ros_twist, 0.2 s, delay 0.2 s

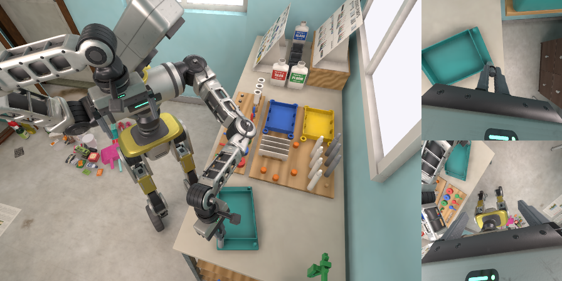R 282 -74 500, 0 0 -100, 0 -100 0, 110. L 540 19 148, 28 11 -95, 38 -93 1, 12. Base. Camera 737 -102 929, -54 30 -78, 52 85 -4

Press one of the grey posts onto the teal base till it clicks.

right_twist: {linear: {x: 0.000, y: 0.000, z: 0.000}, angular: {x: 0.00, y: 0.00, z: 0.00}}
right_gripper: {position: 0.110}
left_twist: {linear: {x: 0.000, y: 0.000, z: 0.000}, angular: {x: 0.00, y: 0.00, z: 0.00}}
left_gripper: {position: 0.029}
cmd_vel: {linear: {x: 0.000, y: 0.000}, angular: {z: 0.00}}
